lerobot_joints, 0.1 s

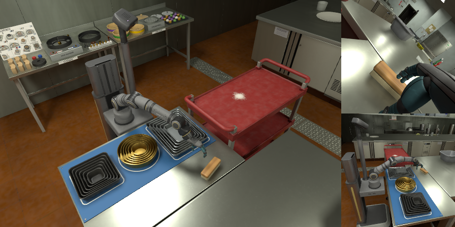R joints -2 51 25 55 -31 32 15, 700 177 893, 16 5 -99, 96 24 17, 72, tips 13 -3 105, 18 81 105, 4 81 105. Torso joints 433. Base. Camera 1374 -439 1990, -63 41 -66, 58 82 -5
{"j1.pos": -1.5, "j2.pos": 50.8, "j3.pos": 25.2, "j4.pos": 55.2, "j5.pos": -30.6, "j6.pos": 31.7, "j7.pos": 15.4, "grip.pos": 89, "thumb_x.pos": 12.7, "thumb_y.pos": -3.0, "thumb_z.pos": 104.6, "index_x.pos": 18.1, "index_y.pos": 81.5, "index_z.pos": 105.5, "middle_x.pos": 3.5, "middle_y.pos": 81.3, "middle_z.pos": 105.5, "t1.pos": 433.1, "forward.pos": 0.0, "left.pos": 0.0, "turn_left.pos": 0.0}

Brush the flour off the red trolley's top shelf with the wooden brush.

{"j1.pos": 0.7, "j2.pos": 54.6, "j3.pos": 27.9, "j4.pos": 53.2, "j5.pos": -29.9, "j6.pos": 22.8, "j7.pos": 12.0, "grip.pos": 89, "thumb_x.pos": 12.8, "thumb_y.pos": -2.9, "thumb_z.pos": 104.6, "index_x.pos": 18.1, "index_y.pos": 81.7, "index_z.pos": 105.5, "middle_x.pos": 3.6, "middle_y.pos": 81.5, "middle_z.pos": 105.5, "t1.pos": 433.1, "forward.pos": 0.0, "left.pos": -0.1, "turn_left.pos": 0.0}
